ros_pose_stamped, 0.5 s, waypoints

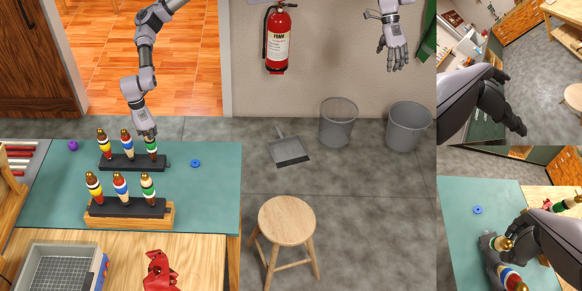R 365 -605 219, -29 -14 -95, 86 39 -32, 33, tips 15 23 124, 23 70 126, 5 71 126, -11 40 66, -27 38 60. L 418 341 433, 0 0 -100, -100 0 0, 96, tips 15 12 123, 26 -105 124, 5 -106 125, -16 -106 122, -40 -102 103. Base. Camera 1669 -508 1482, -67 10 -73, 19 98 -5
right_pose: {position: {x: 0.3653, y: -0.6049, z: 0.2189}, orientation: {x: -0.534, y: -0.829, z: 0.139, w: 0.087}}
right_gripper: {position: 0.0331}
right_thumb: {thumb_x: 0.0148, thumb_y: 0.0227, thumb_z: 0.1244}
right_index: {index_x: 0.0226, index_y: 0.0705, index_z: 0.1255}
right_middle: {middle_x: 0.0050, middle_y: 0.0710, middle_z: 0.1257}
right_ring: {ring_x: -0.0113, ring_y: 0.0399, ring_z: 0.0660}
right_little: {little_x: -0.0270, little_y: 0.0376, little_z: 0.0596}
left_pose: {position: {x: 0.4179, y: 0.3408, z: 0.4334}, orientation: {x: -0.707, y: 0.707, z: 0.000, w: 0.000}}
left_gripper: {position: 0.0960}
left_thumb: {thumb_x: 0.0150, thumb_y: 0.0120, thumb_z: 0.1231}
left_index: {index_x: 0.0259, index_y: -0.1054, index_z: 0.1244}
left_middle: {middle_x: 0.0050, middle_y: -0.1062, middle_z: 0.1253}
left_ring: {ring_x: -0.0161, ring_y: -0.1064, ring_z: 0.1217}
left_little: {little_x: -0.0397, little_y: -0.1020, little_z: 0.1032}
base: {forward: 0.0000, left: 0.0000, turn_left: 0.000}

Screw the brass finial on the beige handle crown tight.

right_pose: {position: {x: 0.3634, y: -0.6049, z: 0.2188}, orientation: {x: -0.028, y: -0.987, z: 0.161, w: 0.007}}
right_gripper: {position: 0.0329}
right_thumb: {thumb_x: 0.0144, thumb_y: 0.0222, thumb_z: 0.1244}
right_index: {index_x: 0.0223, index_y: 0.0707, index_z: 0.1257}
right_middle: {middle_x: 0.0050, middle_y: 0.0712, middle_z: 0.1257}
right_ring: {ring_x: -0.0114, ring_y: 0.0399, ring_z: 0.0655}
right_little: {little_x: -0.0271, little_y: 0.0377, little_z: 0.0597}
